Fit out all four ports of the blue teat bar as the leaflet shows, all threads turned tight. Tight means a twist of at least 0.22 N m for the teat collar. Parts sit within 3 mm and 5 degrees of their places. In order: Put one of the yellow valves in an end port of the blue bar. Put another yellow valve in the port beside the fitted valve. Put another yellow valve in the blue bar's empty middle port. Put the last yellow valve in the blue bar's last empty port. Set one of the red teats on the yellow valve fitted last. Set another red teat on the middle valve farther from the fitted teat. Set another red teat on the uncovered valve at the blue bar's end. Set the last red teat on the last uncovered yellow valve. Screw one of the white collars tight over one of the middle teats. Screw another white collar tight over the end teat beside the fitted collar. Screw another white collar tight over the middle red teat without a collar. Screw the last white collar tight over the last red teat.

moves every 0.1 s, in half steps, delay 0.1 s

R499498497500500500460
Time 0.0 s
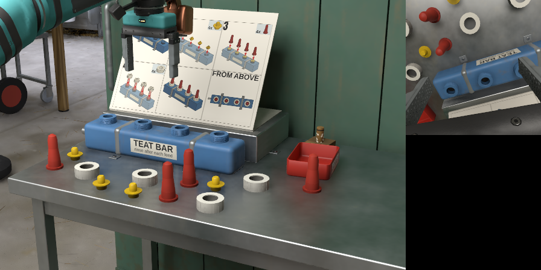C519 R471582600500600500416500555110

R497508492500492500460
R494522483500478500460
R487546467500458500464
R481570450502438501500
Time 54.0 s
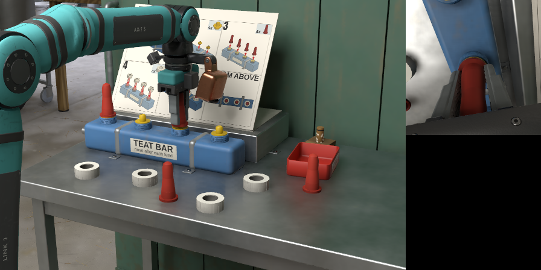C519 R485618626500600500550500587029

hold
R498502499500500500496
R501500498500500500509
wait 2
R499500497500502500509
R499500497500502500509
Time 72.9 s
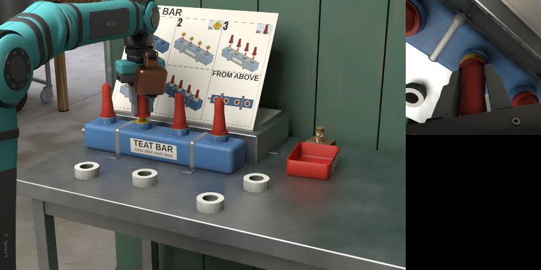C519 R462615638500600500592500540029

R499512497
R499512497
R499508497
R501504498
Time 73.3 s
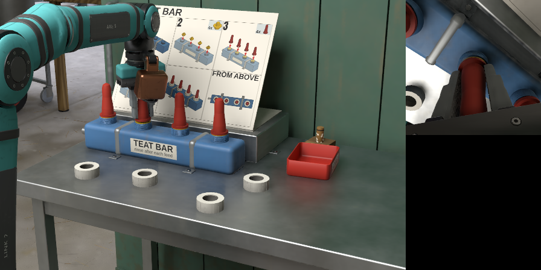C519 R462618638500600500592500540029

hold
hold
R501500498500500500508
hold
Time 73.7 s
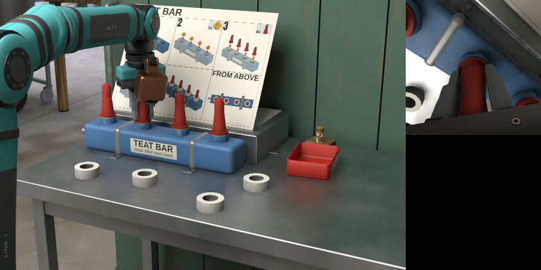C519 R462619638500600500592500540033

hold
hold
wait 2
R499478497500486500537
R499456497498470499500
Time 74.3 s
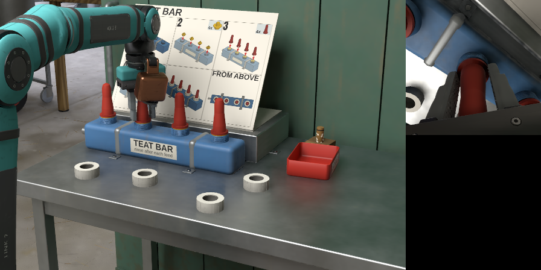C519 R462619638500600500592500540037

R499424497495446496500
R500402496493430495500
R501384486492420493500
R503384467494418493500
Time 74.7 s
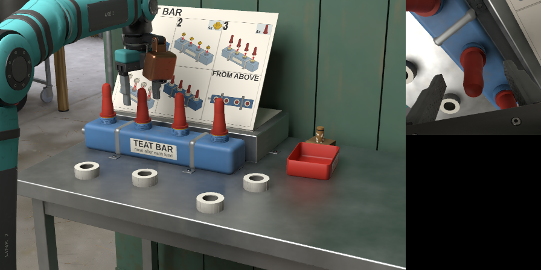C519 R462606638503600497573500568074

R506420431495416491500
R510464399497416492500
R513512380497416490500
R514542379498418488500
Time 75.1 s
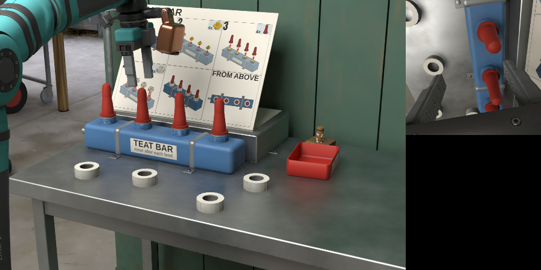C519 R463594625509600497530500595074

R511564386500418489500
R511574392500416489500
R509584400502416490500
R508592410504416489500
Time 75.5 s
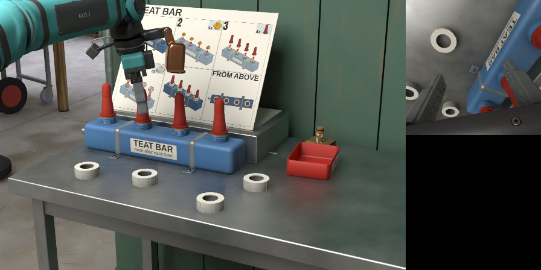C519 R465605605515599503479500598074

R507602429506416490500
R504602448506420491500
R502588468505432493500
R500566483504448495500
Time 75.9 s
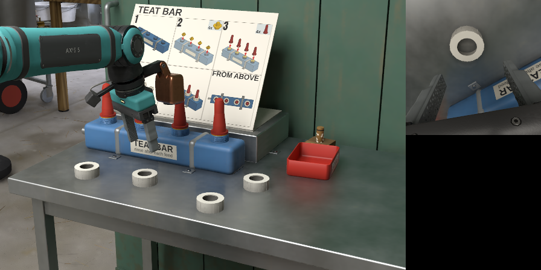C519 R466623594516598515434500576074

R498536493503468497500
R500514496
hold
hold
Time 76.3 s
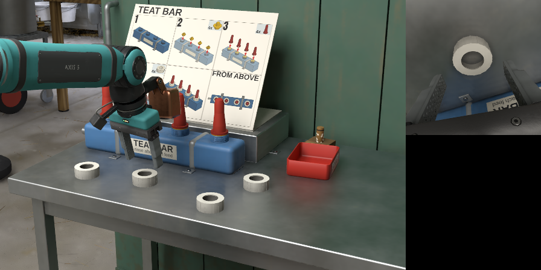C519 R466630592515597519421500562074

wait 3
R498498499
R497498501
hold
R498498499
hold
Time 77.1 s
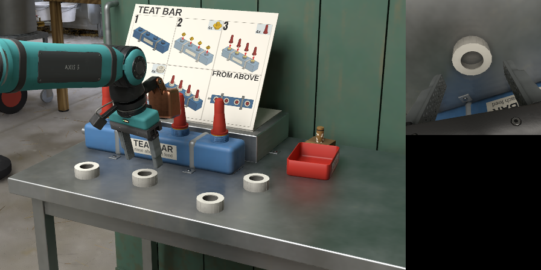C519 R466630593515597519421500562074

hold
R499512497
R499526497
R499536497
R499536497
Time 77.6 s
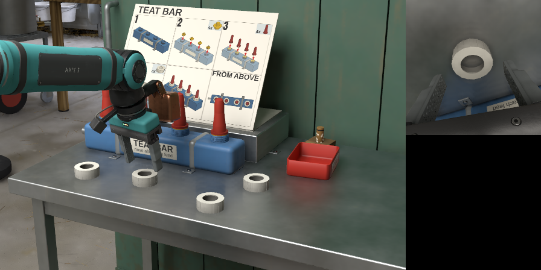C519 R466633592515597519421500562074

R499530497
R500522500
R500512500
R498506499
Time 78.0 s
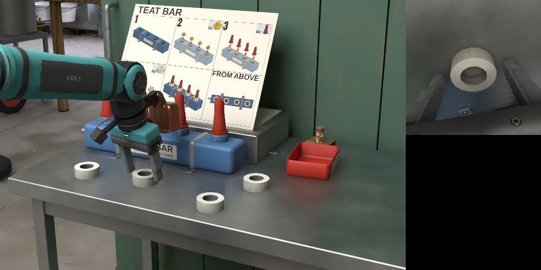C519 R466638593515597519422500562074

R499500497
hold
hold
hold
R498498499500500500473
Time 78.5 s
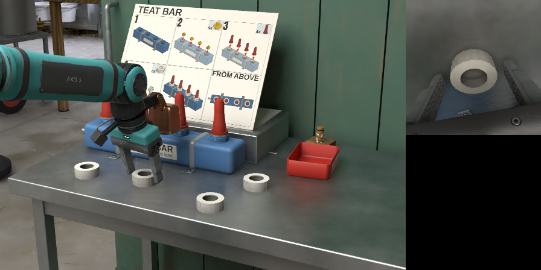C519 R466639592515597519422500562074

hold
hold
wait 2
R501498498501500498492
hold
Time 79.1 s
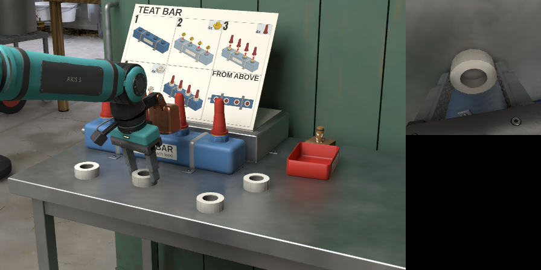C519 R466639593515597519421500562055

hold
R499498497500500500500
hold
R499496497
R498484499
R498464499500496500500
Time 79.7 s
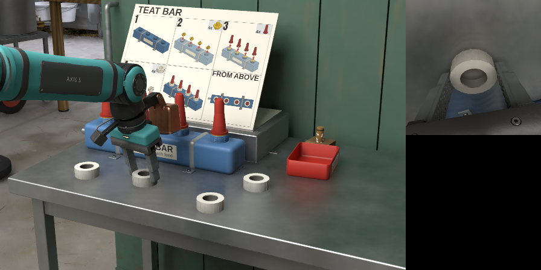C519 R466639592515597519422500562055

R498438499500478500500
R501416498500456500500
R502404501500428500500
R503402503500406500500
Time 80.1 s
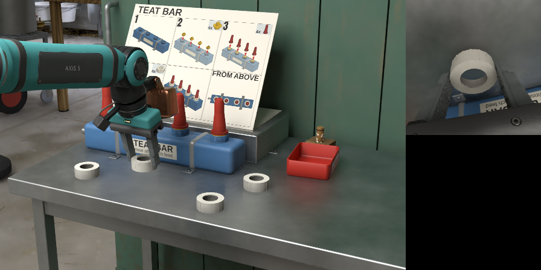C519 R466628592512597521412500548055

R506402511500392500500
R512400520500384500500
R517400533500380500500
R525406545499378502500
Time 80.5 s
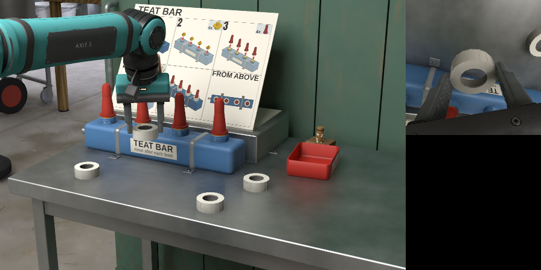C519 R468610595497597524401501484055

R533416558499376502500
R539426569499374502500
R544440578500372500500
R548450586500372500500
